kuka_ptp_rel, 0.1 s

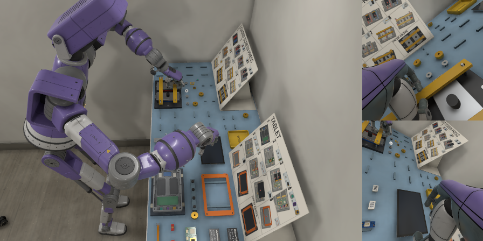R joints 87 47 -74 87 90 -54 -27, 551 -146 123, 0 0 -100, 51 86 0, 36, tips 15 11 112, 15 82 114, 6 43 74, -10 40 66. L joints 58 78 -70 116 33 -41 59, 425 318 36, -1 -1 -100, -100 6 1, 7, tips 18 -31 106, 19 -62 108, 6 -45 63, -10 -43 56. Torso joints 476. Base. Camera 429 -907 1112, 2 68 -74, 100 -2 0

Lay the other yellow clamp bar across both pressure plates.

L: PTP_REL {A1 -0.25, A2 -0.16, A3 -0.02, A4 -0.22, A5 -0.35, A6 0.17, A7 0.19}
L: GRIP(0.0)
